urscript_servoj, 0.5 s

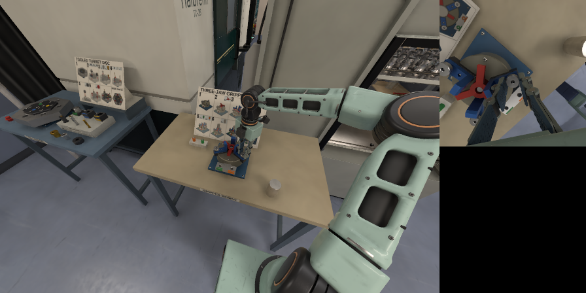R joints 29 57 81 104 120 -75 103, 468 186 134, 0 0 -100, -57 -82 0, 25. Torso joints 374. Base. Head 17 47. Camera -3 158 660, 66 20 -73, 30 -95 0
servoj([0.5137, 1.0012, 1.4175, 1.8222, 2.1021, -1.3089, 1.7933])
rq_move(208)
set_torso([0.374])
set_base([0.000, 0.000, 0.0000])
set_head([0.3021, 0.8144])

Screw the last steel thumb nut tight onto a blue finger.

servoj([0.4879, 0.8854, 1.3086, 1.8215, 2.2175, -1.2083, 2.4645])
rq_move(254)
set_torso([0.372])
set_base([0.000, 0.000, 0.0001])
